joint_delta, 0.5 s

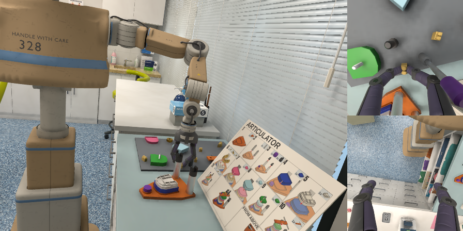R joints 142 28 -98 117 -84 49 88, 285 -196 424, 0 0 -100, 0 100 0, 126, tips 0 -74 146, 0 74 147. L joints 81 71 -119 94 -53 -5 2, 291 499 28, 0 0 -100, 34 94 0, 7, tips 0 10 145, 0 -13 146. Torso joints 674. Base. Camera 1106 102 509, -88 36 -30, 33 93 15

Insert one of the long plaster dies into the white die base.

R500500500501500500500500 L546526519539435501506493t500476486i500535479 B500500500
